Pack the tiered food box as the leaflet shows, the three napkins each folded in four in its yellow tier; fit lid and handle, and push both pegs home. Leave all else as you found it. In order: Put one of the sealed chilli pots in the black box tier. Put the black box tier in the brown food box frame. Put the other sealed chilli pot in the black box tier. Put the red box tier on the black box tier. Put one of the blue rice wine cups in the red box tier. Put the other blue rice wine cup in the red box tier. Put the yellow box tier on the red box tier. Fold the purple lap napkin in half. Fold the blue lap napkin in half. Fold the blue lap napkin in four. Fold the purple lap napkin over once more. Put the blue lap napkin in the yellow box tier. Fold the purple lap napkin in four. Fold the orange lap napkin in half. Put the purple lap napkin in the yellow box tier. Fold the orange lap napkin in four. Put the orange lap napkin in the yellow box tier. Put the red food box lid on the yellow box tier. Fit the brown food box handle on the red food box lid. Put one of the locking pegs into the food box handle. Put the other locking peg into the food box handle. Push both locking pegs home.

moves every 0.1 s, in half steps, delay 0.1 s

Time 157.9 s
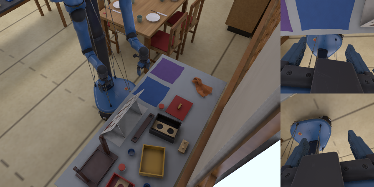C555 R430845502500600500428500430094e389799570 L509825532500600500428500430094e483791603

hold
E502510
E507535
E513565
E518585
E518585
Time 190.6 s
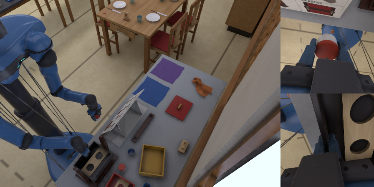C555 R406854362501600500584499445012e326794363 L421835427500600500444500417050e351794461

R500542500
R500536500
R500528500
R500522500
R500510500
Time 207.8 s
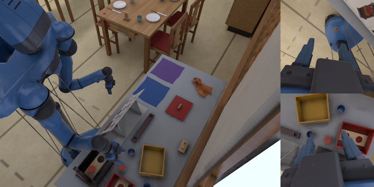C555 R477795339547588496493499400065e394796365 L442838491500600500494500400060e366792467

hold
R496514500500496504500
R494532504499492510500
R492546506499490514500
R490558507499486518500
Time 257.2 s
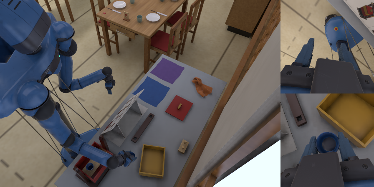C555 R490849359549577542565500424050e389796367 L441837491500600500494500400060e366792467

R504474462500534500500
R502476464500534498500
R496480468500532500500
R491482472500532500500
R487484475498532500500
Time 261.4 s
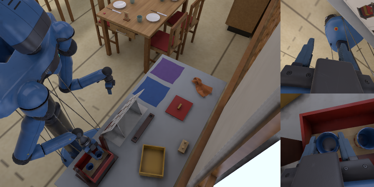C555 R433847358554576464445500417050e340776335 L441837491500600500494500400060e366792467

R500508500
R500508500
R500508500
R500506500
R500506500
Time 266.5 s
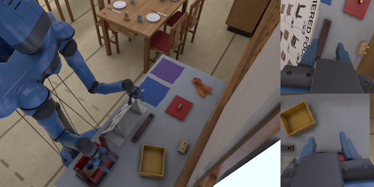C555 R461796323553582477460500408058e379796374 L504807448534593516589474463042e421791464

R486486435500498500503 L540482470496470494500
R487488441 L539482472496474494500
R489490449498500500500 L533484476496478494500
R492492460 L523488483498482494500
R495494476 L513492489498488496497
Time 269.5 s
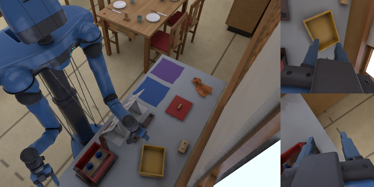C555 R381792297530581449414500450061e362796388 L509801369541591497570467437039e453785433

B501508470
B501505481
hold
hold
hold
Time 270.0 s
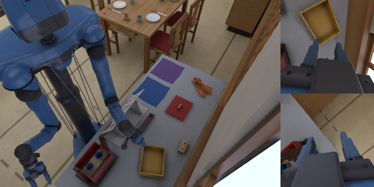C555 R373792299526581448411500455061e361796391 L506801363540591494566467433039e454785431

hold
L500508500498496504500
L500518500497490508500
L499524499494484511500
L499530499493482515500
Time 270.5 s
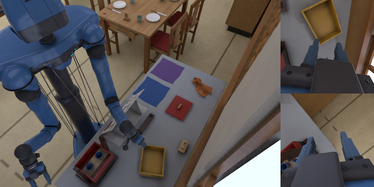C555 R373792299526581448411500455061e361796391 L506804362537593495571468437039e454785431

L497536497491480520500
L499540496490476521500
L499540496490476521500
L497540497491476520500
L497540497491476520500
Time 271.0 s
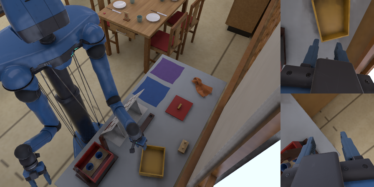C555 R373792299526581448411500455061e361796391 L505815361520598493587479456039e457785431

L497542497490476521500
L499546496490476521500
L499552496491476520500
L499562496491480517500
L499570496493484515500
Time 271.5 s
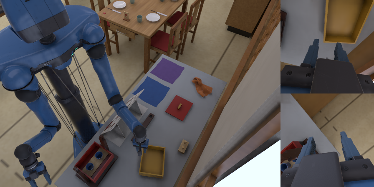C555 R373792299526581448411500455061e361796391 L505830360502599487598496481039e460785434

L500570497496488510500
L502566496
L500566497
L500564500
L500558500
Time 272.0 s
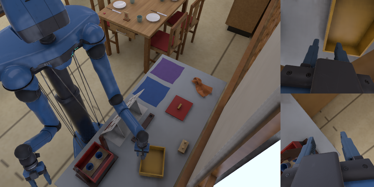C555 R373792299526581448411500455061e361796391 L505850359498599485599500486039e461785434

L501552499
L501542499499500501500
L500530500
L500514500499500499500
hold
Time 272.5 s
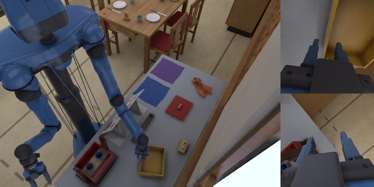C555 R373792299526581448411500455061e361796391 L505860359498599485599500486039e462784432

hold
hold
L500508500
L500516500500500500497
L500522500
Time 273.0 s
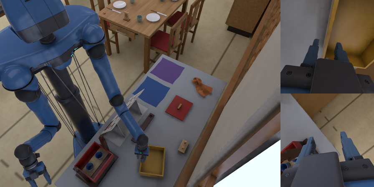C555 R373792299526581448411500455061e361796391 L505862359498599485599500486039e463784432

L500528500
L500534500
L499536501
L500534500500500500494
L500530500
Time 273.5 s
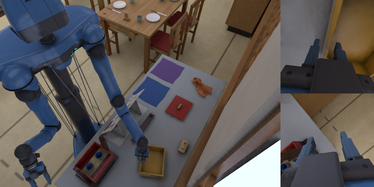C555 R373792299526581448411500455061e361796391 L505870359498599485599500486030e464782430

L500524500
L500518500
L499510501
hold
L500498500500500500497
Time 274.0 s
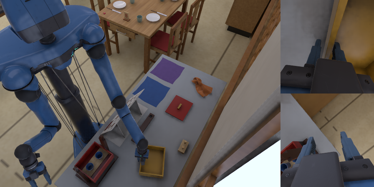C555 R373792299526581448411500455061e361796391 L505875359498599485599500486030e467779426

L500498500500500500497
L500500500500500500497
L500500500500500500497
hold
hold
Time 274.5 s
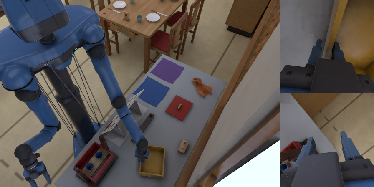C555 R373792299526581448411500455061e361796391 L505875359498599485599500486027e467779426

hold
L500500503500500500473
hold
hold
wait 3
L501488499
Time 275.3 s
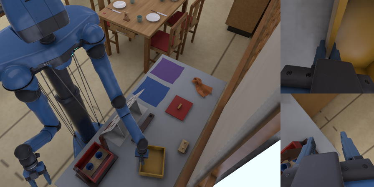C555 R373792299526581448411500455061e361796391 L505875359498599485599500486012e467779426

L501478499
L501466499
L499456501
L497448500
L494446497
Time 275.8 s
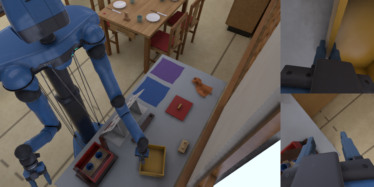C555 R374792299526581448411500455061e361796391 L505867359497599485599501486012e463783431

L489444488500504500500
L481444480500506500500
L465446467500510497500
L453450456500514497500
L447450454500516500500
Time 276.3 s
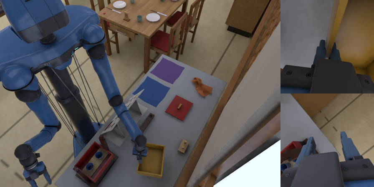C555 R374792299526581448411500455061e361796391 L498852353497599485598500480012e460783430

L446450452500516500500
L446452452499516499500
L447452454499516499500
L446454455500516500500
L442458459500514500500
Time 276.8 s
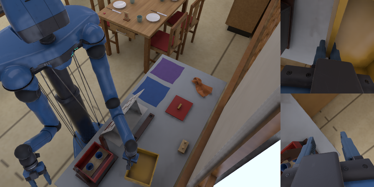C555 R373792299526581448411500455061e361796391 L483839340494599486594500465012e456780422

L439470467499514499500
L440484477499512499500
L444492485499512499500
L446494490499510499500
L448498492500510500500
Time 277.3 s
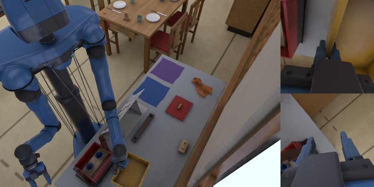C555 R373792299526581448411500455061e361796391 L468834334493599487589500455012e451779419

L448498492500510500500
L452496490499508499500
L456498492499508499500
L466498494499506499500
L476496495499504499500
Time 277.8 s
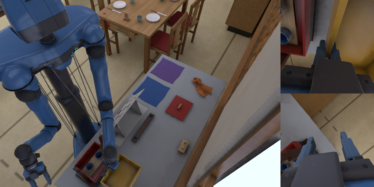C555 R373792299526581448411500455061e361796391 L455834331492599487585500447012e446779418

L487496498
hold
hold
L500498500
B499500500
B490498500
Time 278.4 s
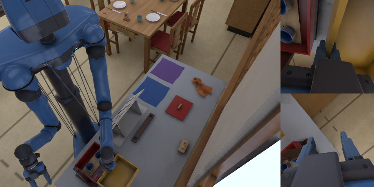C555 R373792299526581448411500455061e361796391 L451834331491599487584500446012e444779418

B476495500
B465493500
B463493500
B471494500
B487497500
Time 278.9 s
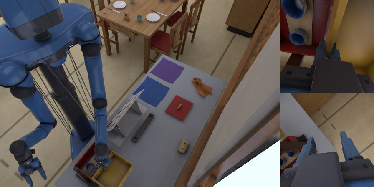C555 R363792306526581448411500455061e350796398 L440834338491599487584501446012e433779425

hold
hold
hold
hold
hold
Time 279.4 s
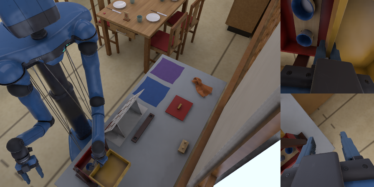C555 R362793307526581448411500455061e347796399 L439835339490599488584501446012e431779426

hold
hold
hold
hold
L504502499 B500500500
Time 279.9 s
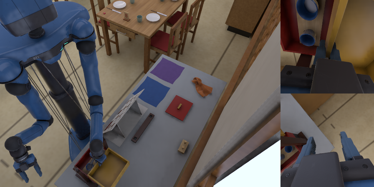C555 R358791309527581447411501455061e347796400 L436833341492599487584500445012e430779427

L496500504
L487498510
L483498511
L487500510
L493502507
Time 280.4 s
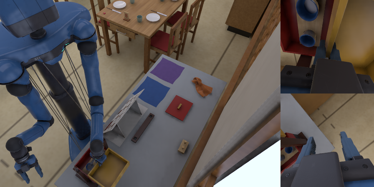C555 R359792309527581448411500455061e346796400 L434834342492599487584500445012e429780429

L496504504
L497502503500502500500
L497498503
hold
hold
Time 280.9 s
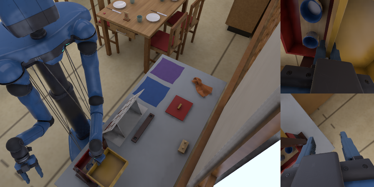C555 R359792308526581448411500455061e347796400 L433835343491599488583501445012e429781429

hold
L497500503
L491500505
L486498508
L483496511499500499500
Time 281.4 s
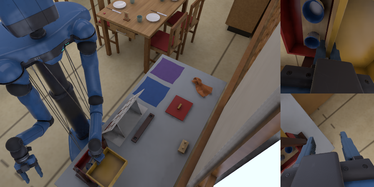C555 R359792308526581448411500455061e347796400 L432835343491599488583501445012e428781430

L479496512
L477498514
L476498515499500499500
L474498516
L471498516
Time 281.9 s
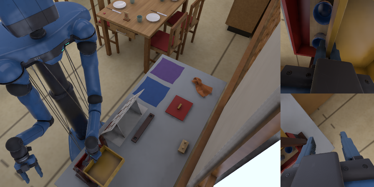C555 R359792308526581448411500455061e347796400 L426835347491599487583500445012e426784434

L470500521
L470498521
L468498519
L470498518
L471498519
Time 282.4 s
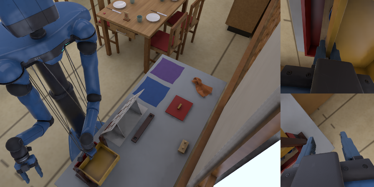C555 R359792308526581448411500455061e347796400 L418835352491599487583500445012e423787439

L471500519
L471500519
L473500518
L474500516
L480500514
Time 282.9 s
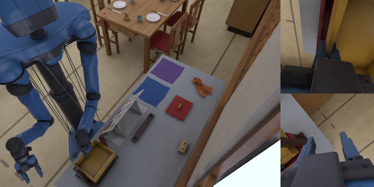C555 R359792308526581448411500455061e347796400 L409836358491599487583500445012e420789445

L484502512
L488502508
L491500505
hold
hold
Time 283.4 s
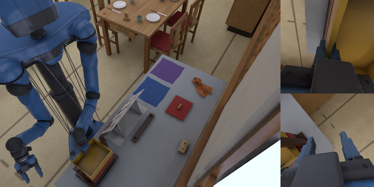C555 R359792308526581448411500455061e347796400 L406836360491599487583500445012e419790447

L500498500
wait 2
L500500500
L500504500
L500504500
L500504500499498499500
L500504500
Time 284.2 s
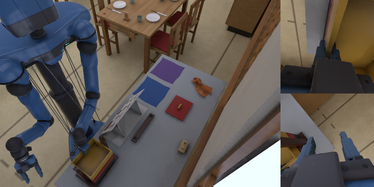C555 R359792308526581448411500455061e347796400 L406838360491599487583500445012e419790447

L500504500499500499500
L500504500
L500504500
L501504501
L500504500
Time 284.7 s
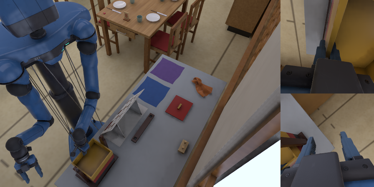C555 R359792308526581448411500455061e347796400 L406839360492599487584499445012e419790447

L500506500
L500498500
hold
L500498500
hold
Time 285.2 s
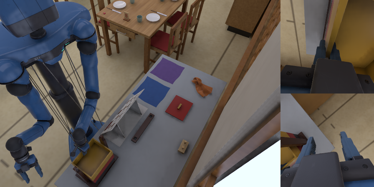C555 R359792308526581448411500455061e347796400 L406839360492599487584500445012e419790447

hold
hold
L500500500500500500522
L500500500
hold
hold
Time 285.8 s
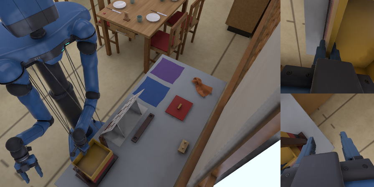C555 R359792308526581448411500455061e347796400 L406839360492599487584500445012e419790447

hold
hold
hold
hold
L501490501
L501480501
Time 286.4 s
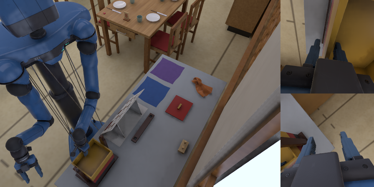C555 R359792308526581448411500455061e347796400 L406839360492599487584500445034e419790447

L501470501
L500462503500502500503
L503456506499508499500
L505456509499514496505
L508464514500520492500
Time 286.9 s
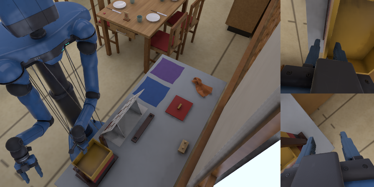C555 R359792308526581448411500455061e347796400 L407828362492599486580498441039e419790447

L510472516500524489503
L510480516499526487500
L510484516497526489504
L510484516497528489500
L510486516500528489500
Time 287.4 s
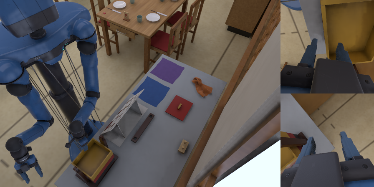C555 R359792308526581448411500455061e347796400 L409823365499599485565489425046e419791449

L508488514500524489500
L507488513499520490504
L507490510499516493500
L504494507500514494500
hold
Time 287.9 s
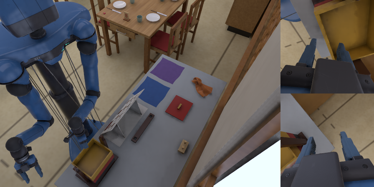C555 R359792308526581448411500455061e347796400 L411819369505599484547484413050e419792451

L500498500
hold
hold
hold
B493504502
B481510505
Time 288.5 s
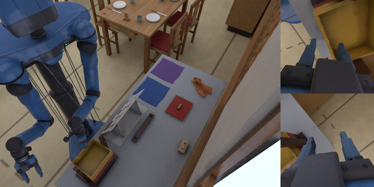C555 R359792308526581448411500455061e347796400 L411819369505599484545484412050e418792452

B469515507
B460519509
B455522510
B455523511
B460520510
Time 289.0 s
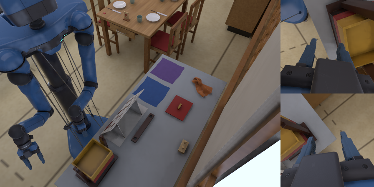C555 R356792330528581448412500452061e342796418 L407819392506599484548483414050e412792471

B468516508
B479511505
L504504489 B492505502
B499503501
B500506501
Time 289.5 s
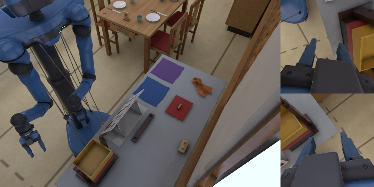C555 R354791343529581449413500451061e337796433 L403819406506599484550483415050e406792489

B499512501
B499518502
B498524503
B498529503
B498533504
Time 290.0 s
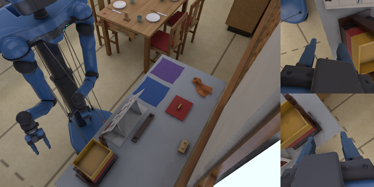C555 R363792351530581449414501450061e345796441 L411819415507599485550483415050e413792498

B498537504
B498541505
B498544505
B497548505
B497551506
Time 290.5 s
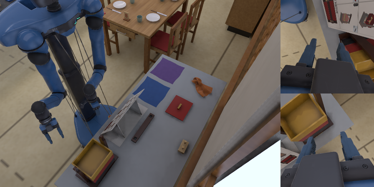C555 R380792369531581450414501448061e360796460 L427819434507599485552484416050e427792517

B496554507
B496557507
B496559506
B497560506
B497560507
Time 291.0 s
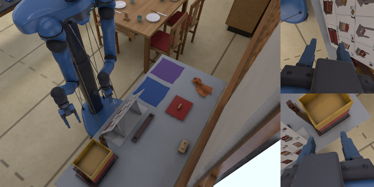C555 R400792393532581451416500446061e376796480 L446819458507599485554483417050e442792539

B496561508
B496561507
B496561507
B496561507
B496559507
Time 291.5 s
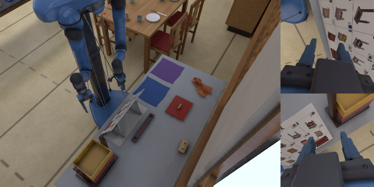C555 R424792421533581452417500444061e397796507 L467819488507599485556483419050e462792568

B497557507
B497555506
B497553506
B497550506
B497546505
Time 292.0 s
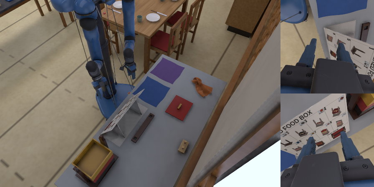C555 R444792447534581452419500442061e416796533 L487819515508599485558483420050e479792595

B497542505
B498539505
B498535504
B498530503
B499525503
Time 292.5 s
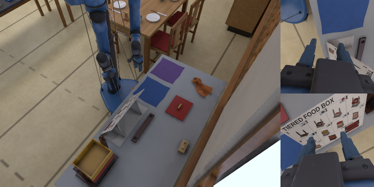C555 R458792466535581453420500440061e429796553 L499819535508599485560483421050e491792616

B499520502
B499515502
B499510501
B500505501
hold
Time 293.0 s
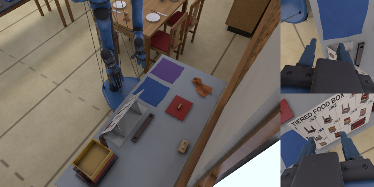C555 R464792474535581453420500440061e435796562 L505819543508599485560483422050e496792625

hold
hold
hold
hold
hold
